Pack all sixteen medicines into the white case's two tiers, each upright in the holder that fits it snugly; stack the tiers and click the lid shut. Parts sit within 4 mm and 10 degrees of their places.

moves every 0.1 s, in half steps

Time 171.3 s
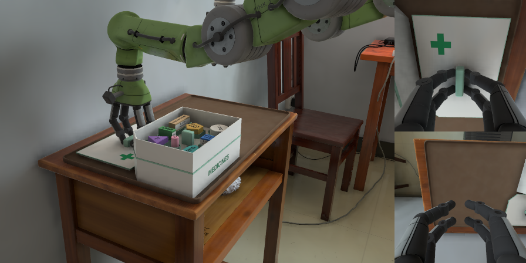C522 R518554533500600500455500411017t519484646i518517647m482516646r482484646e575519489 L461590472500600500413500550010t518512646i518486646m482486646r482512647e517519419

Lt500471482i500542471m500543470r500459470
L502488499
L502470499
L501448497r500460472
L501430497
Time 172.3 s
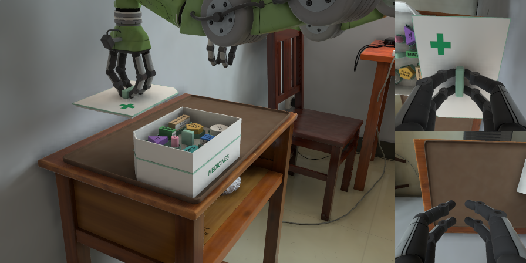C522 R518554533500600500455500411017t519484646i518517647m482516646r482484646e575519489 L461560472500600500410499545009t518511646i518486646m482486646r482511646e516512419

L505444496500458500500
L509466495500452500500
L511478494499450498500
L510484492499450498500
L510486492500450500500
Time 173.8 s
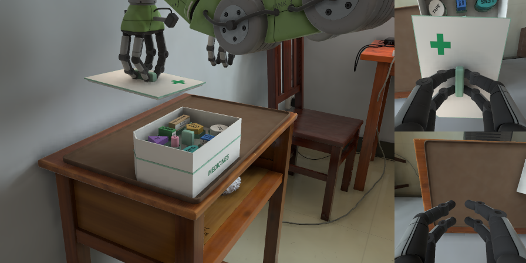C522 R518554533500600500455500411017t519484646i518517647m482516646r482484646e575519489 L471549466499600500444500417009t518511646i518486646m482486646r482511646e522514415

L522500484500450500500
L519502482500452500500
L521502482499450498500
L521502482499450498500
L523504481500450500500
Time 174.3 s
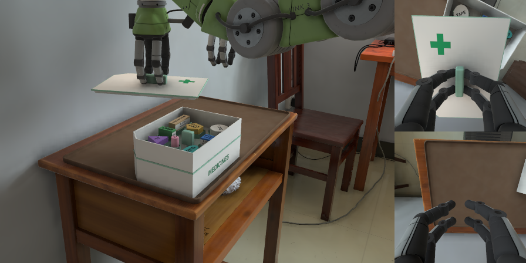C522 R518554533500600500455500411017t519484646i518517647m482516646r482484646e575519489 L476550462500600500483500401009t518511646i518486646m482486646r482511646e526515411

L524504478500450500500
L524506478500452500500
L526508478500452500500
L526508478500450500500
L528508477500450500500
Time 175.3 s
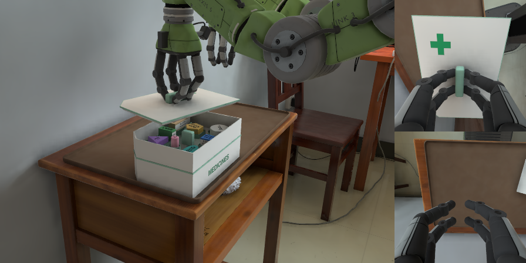C522 R518554533500600500455500411017t519484646i518517647m482516646r482484646e575519490 L491556449500600500574500432009t518511646i518486646m482486646r482511646e540521398

L525524476500460500500
L520526480500468500500
L514526486499476498500
L510522492499486498500
Le512472487
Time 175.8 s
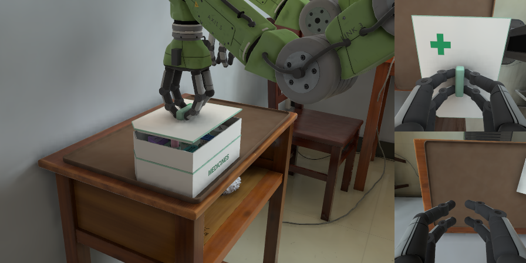C522 R518554533500600500455500411017t519484646i518517647m482516646r482484646e575519490 L495563446500600500587500451009t518511646i518486646m482486646r482511646e544528394

Le511464490
hold
hold
L503504497
L502510495501500502500
L502512495
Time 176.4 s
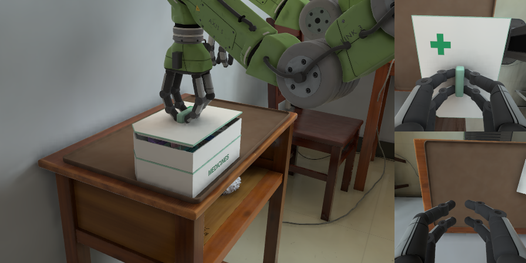C522 R518554533500600500455500411017t519484646i518517647m482516646r482484646e575519490 L495565445500600500587500451009t518511646i518486646m482486646r482511646e545529393

L501512497e501506497
L502512499e501502497
L502510499e501502497
L502510499e503502497
L501510497e503500497
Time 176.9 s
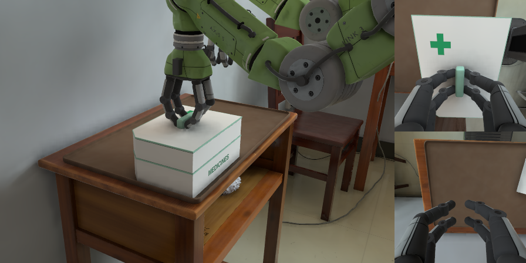C522 R518554533500600500455500411017t519484646i518517647m482516646r482484646e575519490 L495567445499600500587501451009t518511646i518487646m482486646r482511646e545530392

L501512497e503504497
L501518497e501508497
L501522497e503510497
L501526497i500541473r500460472
hold
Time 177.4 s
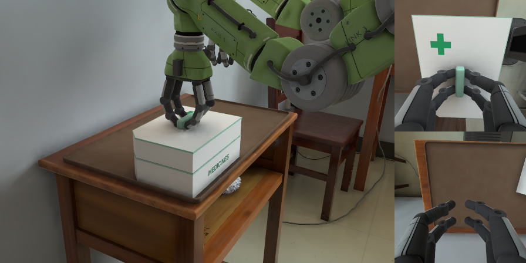C522 R519554533500600500455500411017t519484646i518517647m482516646r482484646e575519490 L495568445499600501587501451009t518512645i518487646m482487646r482512645e545530392

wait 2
L502520499
L502516499
L502510499
L502506499
L502502499
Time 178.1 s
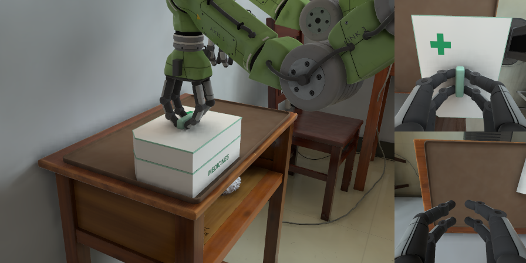C522 R518554533500600500455500411017t519484646i518517647m482516646r482484646e575520490 L495568445499600500587501451009t518512645i518487646m482487646r482512646e545530392

L502500499t500478488i500532481m500533481r500467481
Lt500492497i500512495m500513495r500488495
Lt500501500i500500501m500500501r500500501
Lt500501500i500499500m500499500r500501500
Lt500501500i500499500m500499500r500501500
Lt500501499i500498499m500498499r500501499
Lt500502499r500502499
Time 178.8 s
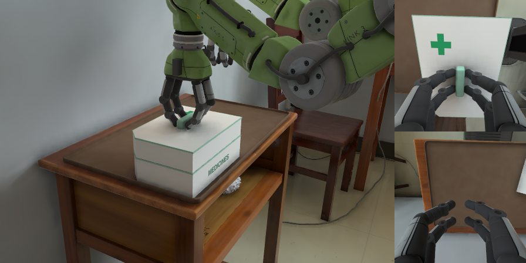C522 R518554533500600500455500411017t519484646i518517647m482516646r482484646e575519490 L495568445499600500587501451015t518515646i518484646m482484646r482514646e545530392

Li500498500m500498500
L503498497m500498500
L503492497t500499500e501490497
L502482499
L502468499
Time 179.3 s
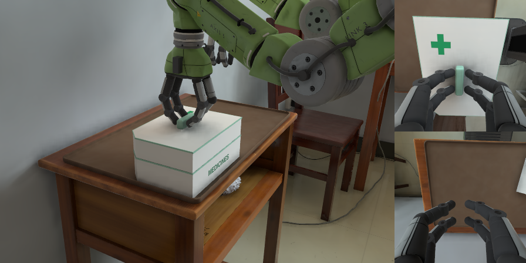C522 R518554533500600500455500411017t519484646i518517647m482516646r482484646e575519490 L495566445499600500587500451017t518516645i518482646m482482646r482516645e546528392

L501458497t500504501i500497500m500497500r500505501
L499450498t500511501i500491500m500491500r500511501
L502448499t500514501i500488500m500488501r500514501
L502454499
L501458497i500494500
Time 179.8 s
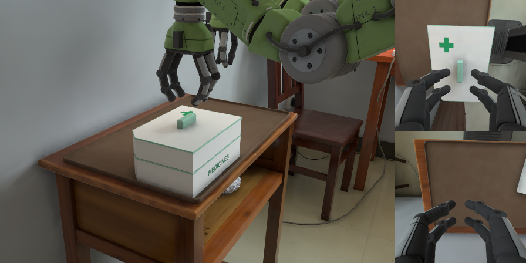C522 R518554533500600500455500411017t519484646i518517647m482516646r482484646e575519490 L495554445499600500587501451041t518529646i518472646m482472647r482529647e545519393

L501466497t500502500
L501476497
L502486499m500499500
L502494499
hold
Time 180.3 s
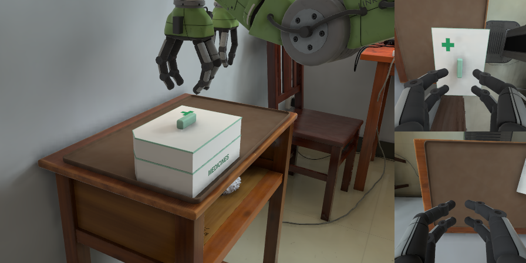C522 R518554533500600500455500411017t519484646i518517647m482516646r482484646e575519490 L495548445499600500587500451045t518531646i518469646m482469647r482531647e545514393

L499498498
Le505486496
Le504486494
hold
hold
Le503494497
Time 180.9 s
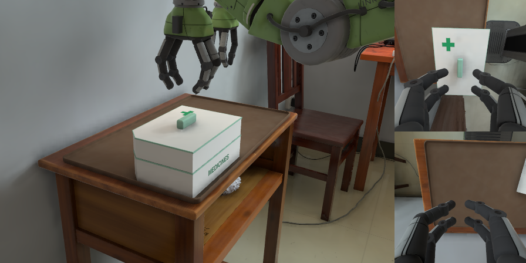C522 R518554533500600500455500411017t519484646i518517647m482516646r482484646e575519490 L495548445499600500587500451045t518531646i518469646m482469647r482531647e545513393

Le505490496
Le504488494
hold
Le503494497
Le503494497
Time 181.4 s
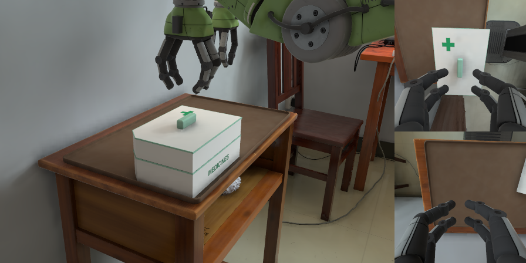C522 R518554533500600500455500411017t519484646i518517647m482516646r482484646e575519490 L495548445499600500587500451045t518531646i518469646m482469647r482531647e545512393

Le503492497
Le503492497
Le504494499
Le504494499
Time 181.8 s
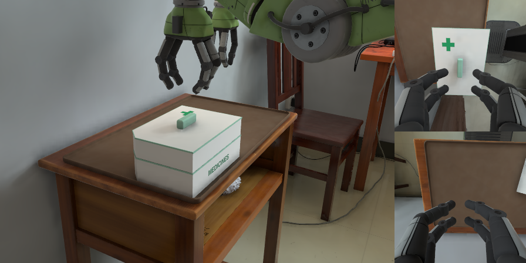C522 R518554533500600500455500411017t519484646i518517647m482516646r482484646e575519490 L495548445499600500587500451045t518531646i518469646m482469647r482531647e545512393

Le504494499
Le504494499
Le504494499
Le504494499
Le504494499
Le504494499
Le504494499
Le504494499
Le504494499
Le504494499
Le504494499
Le504494499
Le504494499
Le504494499
Le504494499
Le504494499
Le504494499
Le504494499
Le504494499
Le504494499
done
